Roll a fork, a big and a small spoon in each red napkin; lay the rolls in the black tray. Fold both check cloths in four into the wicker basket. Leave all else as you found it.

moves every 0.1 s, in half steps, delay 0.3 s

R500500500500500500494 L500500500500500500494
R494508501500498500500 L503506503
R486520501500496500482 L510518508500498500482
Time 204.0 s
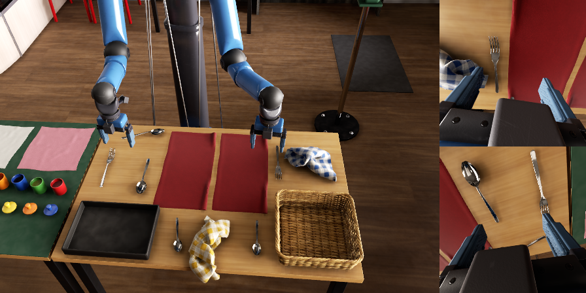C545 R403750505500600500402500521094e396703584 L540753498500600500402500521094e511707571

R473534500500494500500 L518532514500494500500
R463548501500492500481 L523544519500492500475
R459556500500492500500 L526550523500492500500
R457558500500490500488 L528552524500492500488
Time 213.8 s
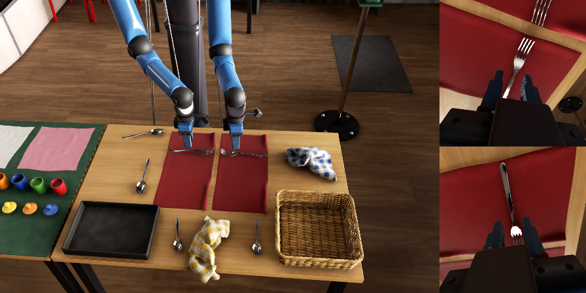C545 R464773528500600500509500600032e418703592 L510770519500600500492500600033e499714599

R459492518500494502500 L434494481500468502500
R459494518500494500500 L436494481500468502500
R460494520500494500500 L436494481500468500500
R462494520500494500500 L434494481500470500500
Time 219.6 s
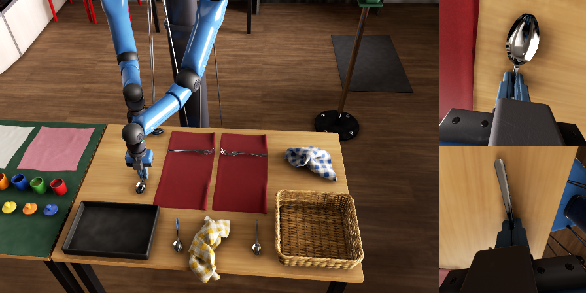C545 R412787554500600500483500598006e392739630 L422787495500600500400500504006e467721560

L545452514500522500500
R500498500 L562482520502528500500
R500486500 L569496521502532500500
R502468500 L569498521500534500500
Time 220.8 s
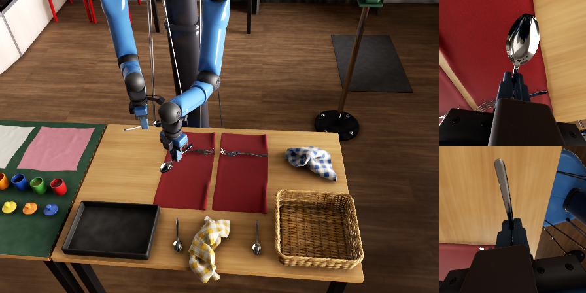C545 R419773550500600500486500599006e394739623 L456772505499600500418500558006e485733576

R561500471500510500500 L567500521502532500500
R561498473500508500500 L567500521502532500500
R561498473500508498500 L569500521500532498500
R561500473500508498500 L569500521500532498500
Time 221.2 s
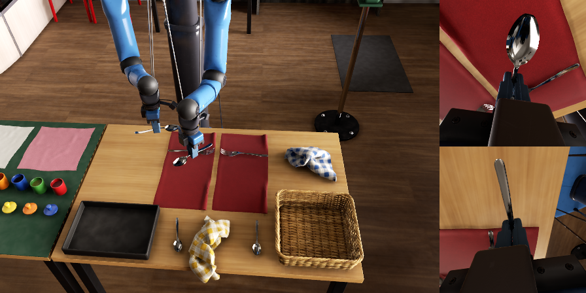C545 R432773544500600500493500600006e399738614 L472772509499600500436500577006e491736582

R559500473500510500500 L569500521500532500500
R559498473498510500500 L569500521500534500500
R561498471498508499500 L567500521500534500500
R561500471500508498500 L567500521500532498500
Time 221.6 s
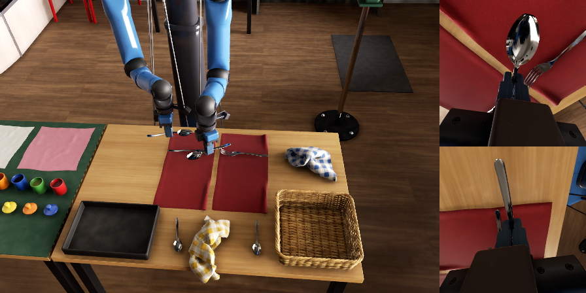C545 R447773536500600501500499600006e408734602 L489773514499600500459500591006e496738589

R559508473500508500500 L569498521500532498500
R552516477500508500500 L569500521500532500500
R534528486 L567502521500532500500
R515538492500502498500 L564508519500532498500
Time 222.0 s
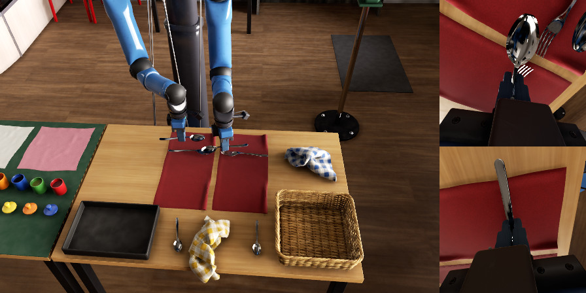C545 R461773530499600500507500600006e416729594 L505773518500600500484500599006e499738594

R504534499 L549524515500524498500
R498522500 L529540509500514498500
R498510500 L512540505500508500500
L502528501
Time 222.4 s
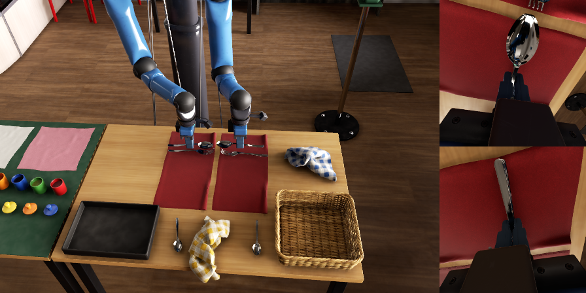C545 R466781527500600501510499600006e419727592 L518775521499600500506500600006e500739596

L500514500
L500504500
hold
hold
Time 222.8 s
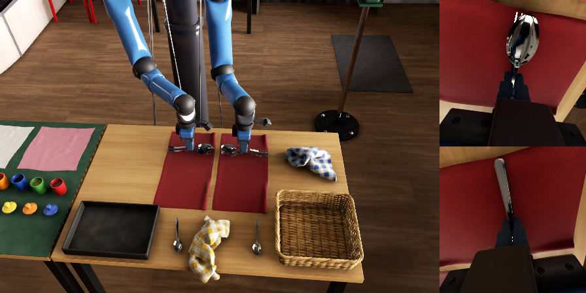C545 R465782527500600500509500600006e419727592 L520782522499600500510500600006e500739598

hold
R500500500500500500510 L500500500500500500510
R500500500500500500508 L500500500500500500508
hold
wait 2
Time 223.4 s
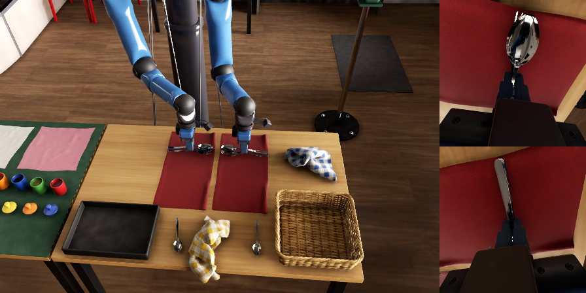C545 R465782527500600500509500600008e419727592 L520782522499600500510500600006e500739598

hold
hold
hold
hold
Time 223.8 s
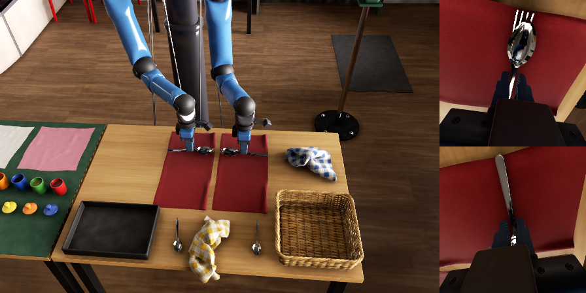C545 R465782527500600500509500600014e419727592 L520782522499600500510500600014e500739598

R500486502500500500511 L500488500500500500510
R500470498500498500517 L498476499500498500517
R493452489499494502500 L493458487498494500500
R484440477497488503511 L488448474499488502500
R475454463495478505500 L482460459497480505500
R466478451494472508500 L477478446495474505500
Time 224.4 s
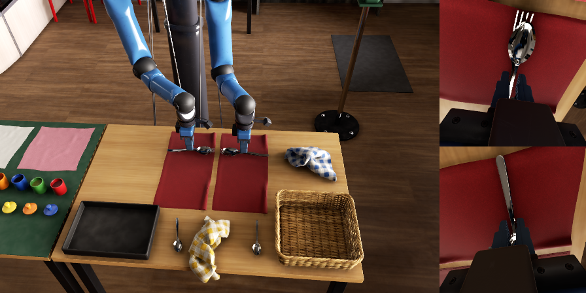C545 R465779527500600500509500600021e419727592 L520780522499600500509500600014e500739597

R464490445494470508500 L473488441496472507500
R464490445494470508500 L473492441496472507500
R465492447494470508500 L474492443496472507500
R465492447492470508500 L474490443494472508500
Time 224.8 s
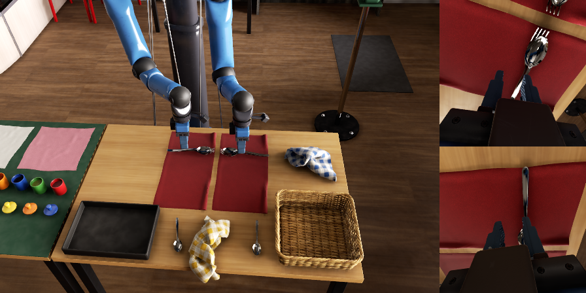C545 R459769518496600496490504599032e419724586 L515771512496600497492503600031e501737587

R467492446491470506500 L476488442493472506500
R465492447493470506500 L474490443493472506500
R465490447494470508500 L474490443494472508500
R467492446492470508500 L474490443496472507500
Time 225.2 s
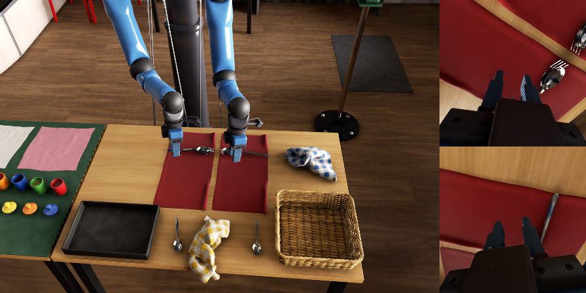C545 R451767506492599489467508594032e417722581 L509769498492599491470506595031e502735578

R467492446492470508500 L476490442495472505500
R467492446494468508500 L476490442493474506500
R467490446494470508500 L476490442494474508500
R467490446491470506500 L474490443494472508500
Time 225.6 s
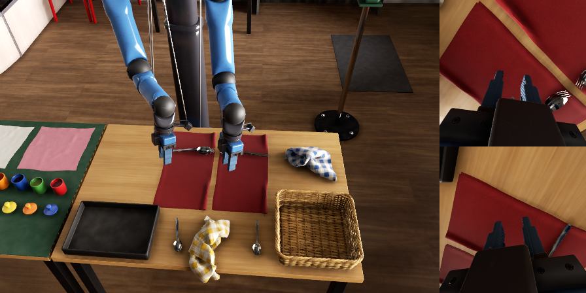C545 R444766495490598483448510585032e416720577 L504767487490599487452507588031e501732571

R467492446491470506500 L474488443493472506500
R467490446494470508500 L476488442493472506500
R467490446494470508500 L476490442496472507500
R467492446491470506500 L476490442496472507503
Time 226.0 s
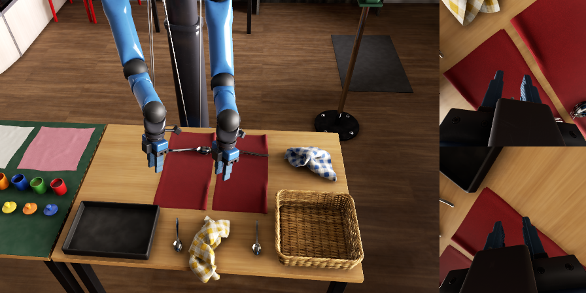C545 R436764484489596475429510570032e414717572 L498765474488597480434507575031e500729563

R468492446491468506500 L476490442493472506500
R467490446494470508500 L476490442493472506500
R467490446494470508500 L476488442493472506500
R467490446492470508500 L476488442494472508500
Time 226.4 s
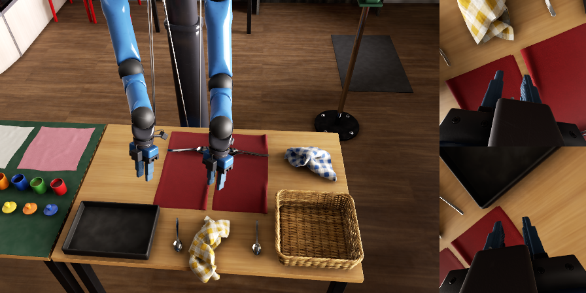C545 R428762472491594468414509551032e411713567 L492763461488596474419506559031e498724554

R467490448492470508500 L476490442494472508500
R469490450493470506500 L478490444495474505500
R472492453493474506500 L480490451495476505500
R479494462495478505500 L482490459495480505500
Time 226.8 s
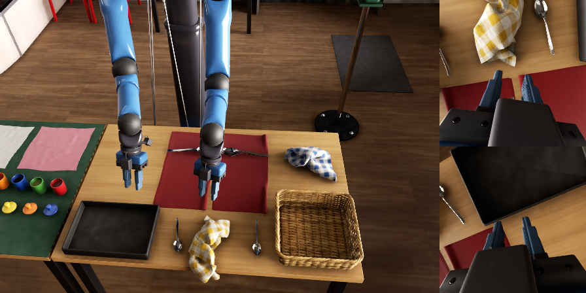C545 R420761459493592461404505528032e407707560 L486761448490594468408504539034e495717546

R483494473497484503500 L487494470497486503500
R489494482497490503500 L491494481497490503500
L496496493
R500496498498498500500
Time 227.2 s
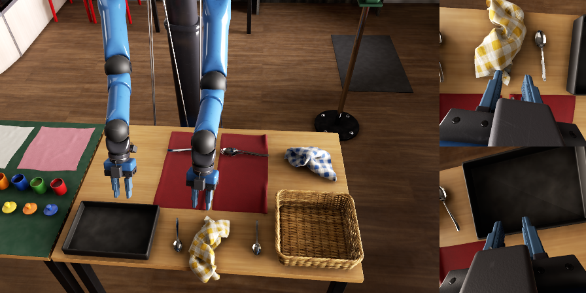C545 R413759448498590456400501506032e403698553 L481759436493592463402500520034e492708537

R500498500
hold
B500501501
B503509506
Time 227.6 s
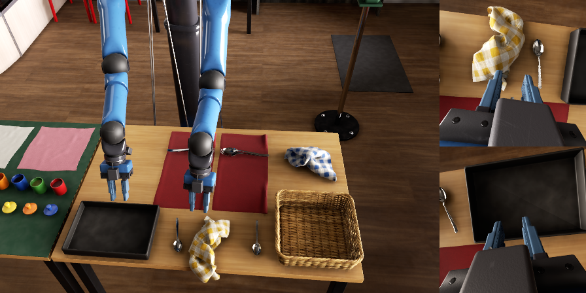C545 R412758447499589455400500503032e402697552 L480759434493592461401500517034e491708537

B508523514
B512537523
B514546528
B515547529
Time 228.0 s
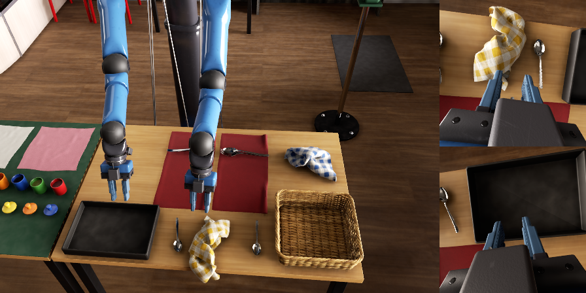C545 R416758445500589454400501502032e408697549 L484758434494592461401500516034e497708535

B513541525
B509527518
B503511507
hold
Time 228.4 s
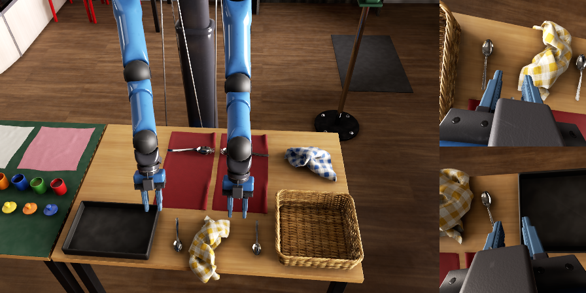C545 R453759432503589455400500493032e434697536 L521760426496592461400499507034e524708529

R485496506
hold
hold
hold
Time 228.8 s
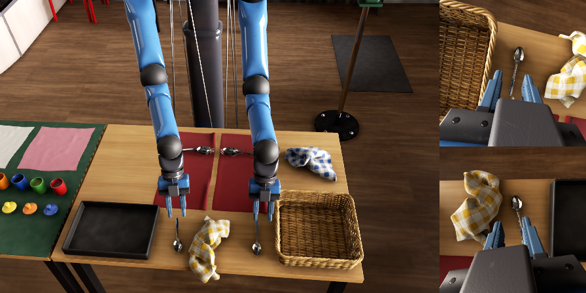C545 R461759430504589455400500491032e438697534 L530759426497592461400499505034e529708529

hold
hold
hold
L496496501
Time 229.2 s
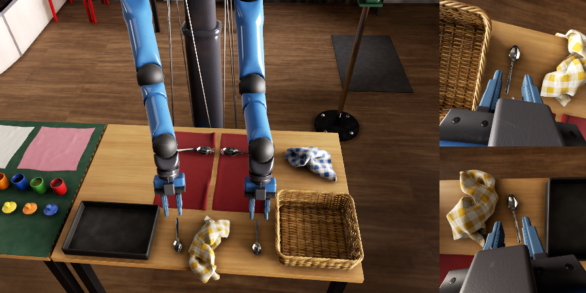C545 R460759430504589455400500491032e438698534 L529759426497592461400499505034e528708529

L500500500500500500497
R501500498 L502502500503500497500
L500502498508500492492
R499498496 L495498495515498486500
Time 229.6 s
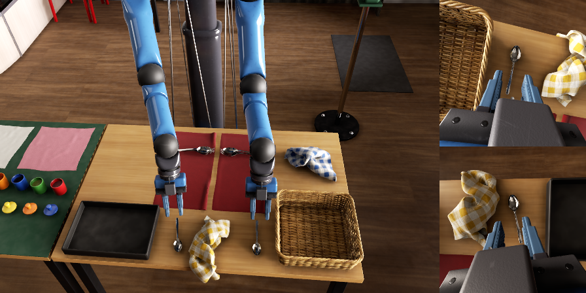C545 R460758431504589455400500491032e438698534 L528759426498592461400500505034e528708529

R494500493500500500497 L492496494519498483489
R494498493 L492496494517498484500
R495500497500502500496 L495498495515498486500
R499498496 L497498497512500489500
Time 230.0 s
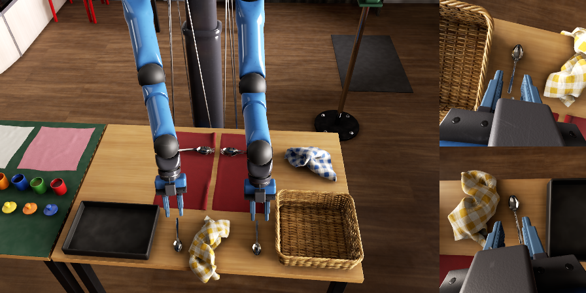C545 R460758430504589455400500491032e438696533 L528759425505595468400507505023e525699523

R500498498500500500500 L500496500507500494500
R500498500 L500498502503500497500
hold
hold
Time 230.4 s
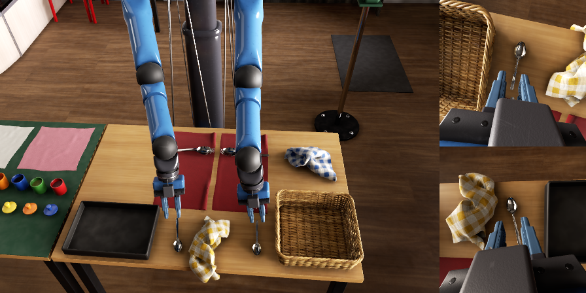C545 R459758428504589455400500492028e438694532 L527759424515596478401516505023e522687515

hold
hold
hold
R502498500
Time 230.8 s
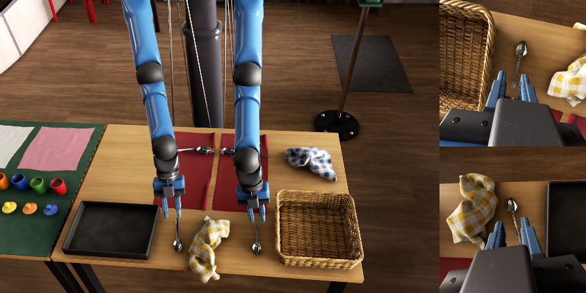C545 R459758429504589455400500492028e438694532 L527759424516597479402517506023e522686515

L502498500
hold
R500500502
hold
hold
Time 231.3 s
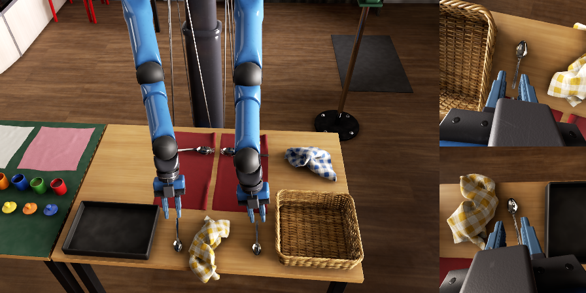C545 R459758428504589455400500492028e438694532 L527758424516597479402517506023e522686515

R500506500e500506498 L500506502e500506500
R500520500e500520498 L500520502e500518500
R500536500e500532498 L500536500e500530498
R500548500e500536498 L500546500e499530496
R500546500e500534498 L500546500e499526494
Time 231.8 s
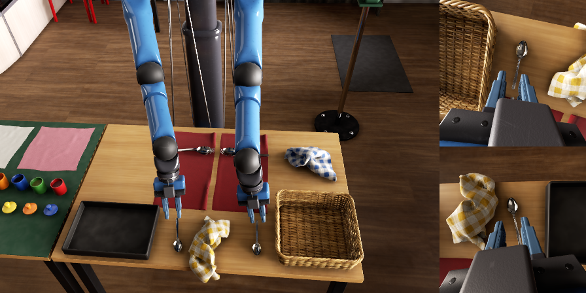C545 R459760428504589455400500492028e438696532 L527761424516597479402517506023e522687515

R500538500e500534498 L500538498e499526496
R500534500e500536498 L498534500e500532498
R500534500e500538500 L499534502e500538500
R500534500e500540500 L500534502e500540500
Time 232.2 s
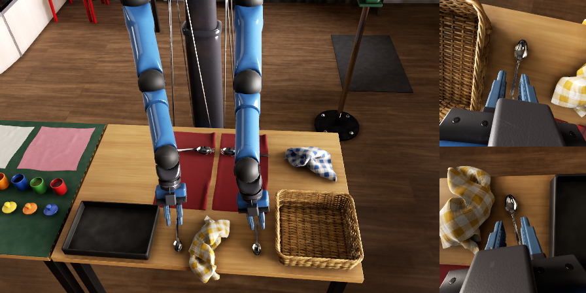C545 R459771428504589455400500492028e438703531 L527771424516597479402517506023e522694514

R500536500e500540500 L500536500e500538500
R500538500e500538500 L500540500e500536498
R500536502e500540500 L500536500e500540500
R500526500e499542502 L500526500e501548504
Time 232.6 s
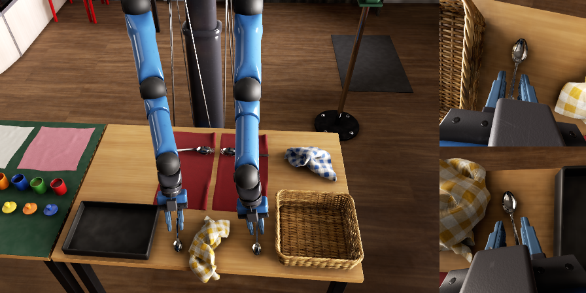C545 R459779428504589455400500492028e438712531 L527779424516597479402517506023e522703514

R500514500e499532502 L500512502e499540506
R500502502e500512500 Le500518502
R500498502
hold
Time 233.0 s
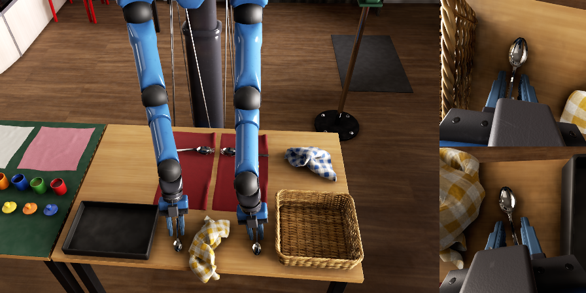C545 R459785428504589455400500492028e438719532 L527785424516597479402517506023e522710514

hold
R500504500 L500504500
R500508500 L500508502
R500506500 L500506502
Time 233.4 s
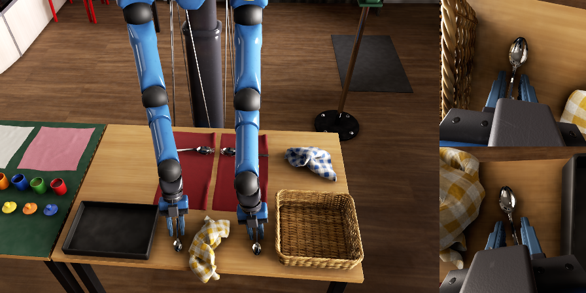C545 R459785428504589455400500492028e438720532 L527785424516597479402517506023e522712515

R500502500 L500504502
hold
hold
R500498500500500500472 L500500500500500500477
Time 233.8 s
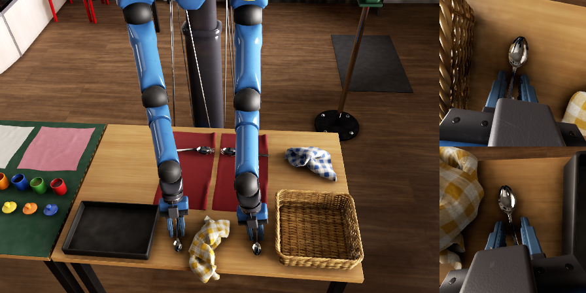C545 R459786428504589455400500492028e438719531 L527786424516597479402517506023e522712515

hold
L500502500
hold
hold
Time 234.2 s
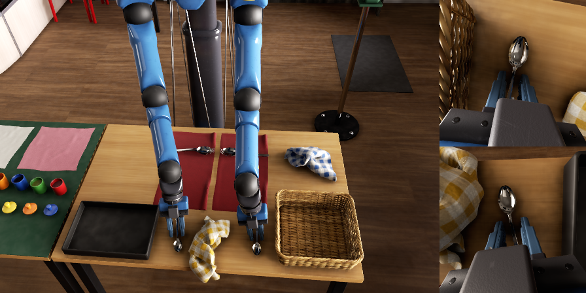C545 R459786428504589455400500492028e438719531 L527786425516597479402517506023e522712515

hold
hold
hold
hold
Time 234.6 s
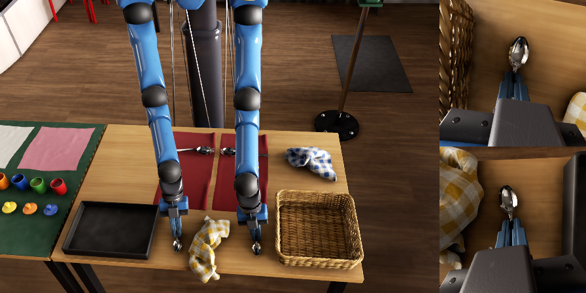C545 R459786428504589455400500492005e438719531 L527787424516597479402517506005e522711514

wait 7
R500496500 L500496500
R500486500e500484498 L500486500e500482498
R500472502e501468498 L500470500e501464496
R500456502e500456498 L500454502e500456498
R500448502e500458500 L500446502e500464502
R500444502e499462502 L500444502500500500500e501468504
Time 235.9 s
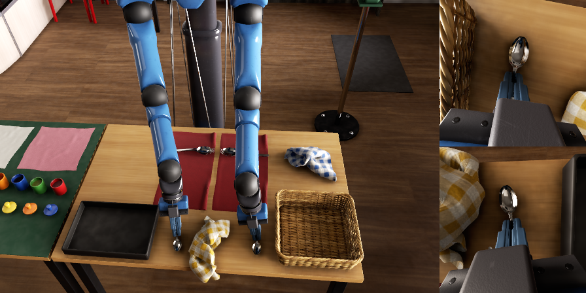C545 R459783428504589455400500492005e438716531 L527783424516597479402517506005e522707514

R499450502e500462502 L500450502e500466502
R500456500e500458500 L500456502e500460500
R500458500e500456498 L500458500e500458500
R500458502e500456498 L500460500e500456498
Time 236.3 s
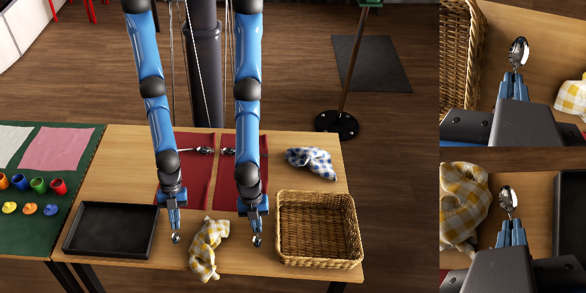C545 R459771428504589455400500492005e438707532 L528771424516597479402517506005e522699515

R500458502e500456498 L498458500e500456498
R500460502e500456498 L498458500e500456498
R498468500e501452496 L500468502e501448496
R498482500e501468496 L500482502e501462494
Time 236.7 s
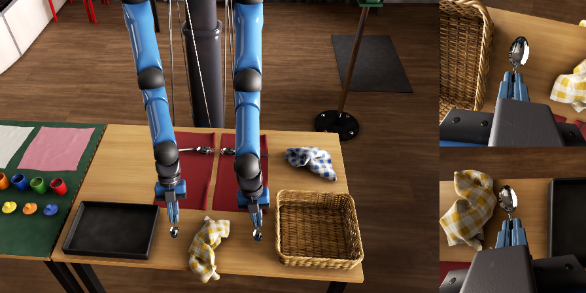C545 R459762428504589455400500492005e438697531 L527762424516597479402517506005e522689515

R500494500e500488498 L500494500e501486498
Le500500498
hold
hold
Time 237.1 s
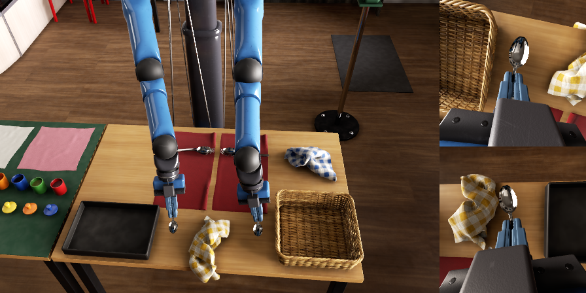C545 R459758428504589455400500492005e438690531 L527758425516597479402517506005e522682514

hold
R501498514502494501500 L497500513500506500500
R503502528502486501500 L496502528502514500500
R503506547502480501500 L494506545504522499500
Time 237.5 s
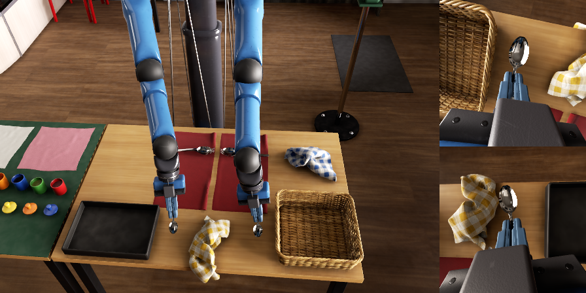C545 R459758428504589455400500492005e438690531 L527758424516597479402517506005e522682514

R504506559503476503500 L491506556504528501500
R503508563503472503500 L488508562506532501500
R505508563503472503500 L490508562506532499500
R504508561503472503500 L490508560506530501500
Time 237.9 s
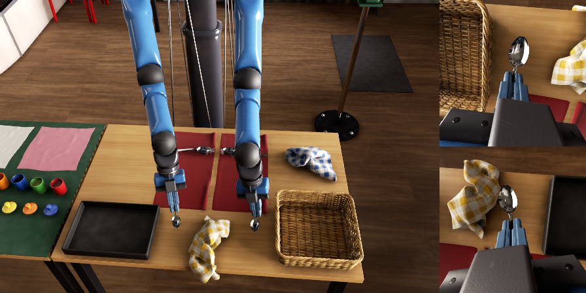C545 R460758436508590457402499480005e437700537 L526759431513597479403517519005e522696522

R504508561505472503500 L490508560506530501500
R504508561505474503500 L490508560506532499500
R504508561503474505500 L490510560506532499500
R505508563503472503500 L490508560506530501500
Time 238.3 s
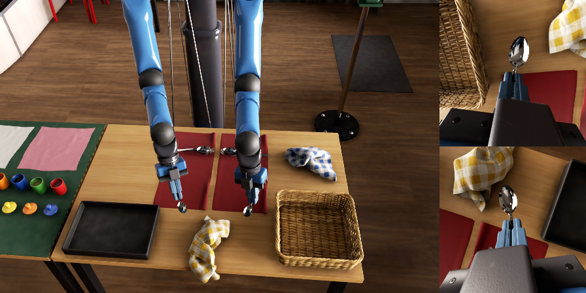C545 R461760450514591462409497459005e434713548 L524761445508598481411516542005e523711534

R503506563505472503500 L490508562506530501500
R502508561505472503500 L490508562506530501500
R502508561505472503500 L490508560506530499500
R502508561505472503500 L491508558506532499500
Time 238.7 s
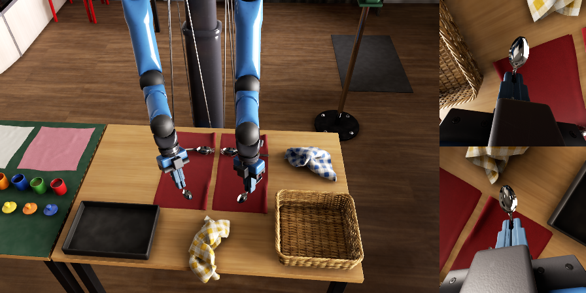C545 R463762465520593469421496439005e431722560 L522763460504599484426514565005e524722548

R502508561503474505500 L492508560506532501500
R505508563503474503500 L490508560506530501500
R505508563505472503500 L490506560504530501500
R502508561505472503500 L490506560504532501500
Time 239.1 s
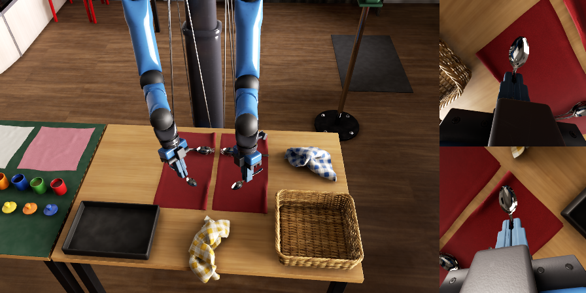C545 R464764479523594476436496423005e430727568 L520765474501599487444511582005e524728558

R502506561503472503500 L492508560506532499500
R503508563503472503500 L492508560506530499500
R502508561505472503500 L490508562506530501500
R502508561505474505500 L490508562506530501500
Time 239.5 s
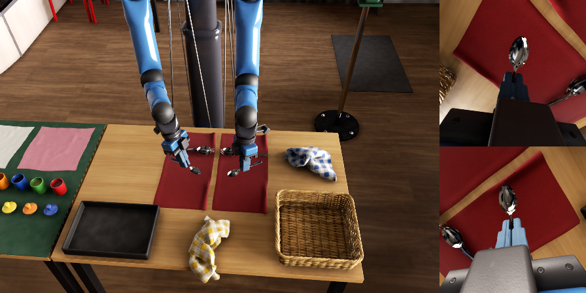C545 R465766493525595483454497411005e428730577 L519766487498600491465508593005e524732569

R503508563503474505500 L492508560506530499500
R501508565503472503500 L492508560506530499500
R502510567505474503500 L493508565506530501500
R507516572505480503500 L497514573504526501500
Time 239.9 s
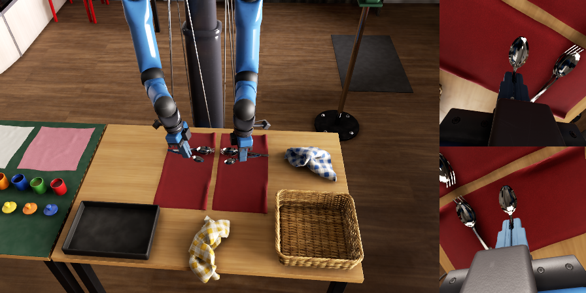C545 R466768505524597491471498404005e427732582 L517768499497600495485504599005e525734577

R509522572502486501500 L502522576502520500500
R507530556 L505532565502512500500
R506536535 L506538544
R504534516 L503534520
